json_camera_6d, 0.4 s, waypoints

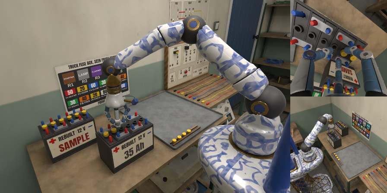R -120 113 805, 4 90 44, -77 31 -56, 35, tips 0 -25 146, 22 13 146, -22 13 146. Base. Camera 666, -4 -89 -45
{"arm": {"position": [-0.120, 0.113, 0.805], "rotation": [0.636, 0.321, -0.702, -0.771, 0.308, -0.557], "gripper": 0.035, "thumb": [0.000, -0.025, 0.146], "index": [0.022, 0.013, 0.146], "middle": [-0.022, 0.013, 0.146]}, "base": [0.000, 0.000, 0.000]}

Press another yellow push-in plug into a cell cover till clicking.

{"arm": {"position": [0.030, 0.077, 0.861], "rotation": [0.635, 0.319, -0.703, -0.771, 0.309, -0.557], "gripper": 0.035, "thumb": [0.000, -0.025, 0.146], "index": [0.022, 0.013, 0.146], "middle": [-0.022, 0.013, 0.146]}, "base": [0.000, 0.000, 0.000]}
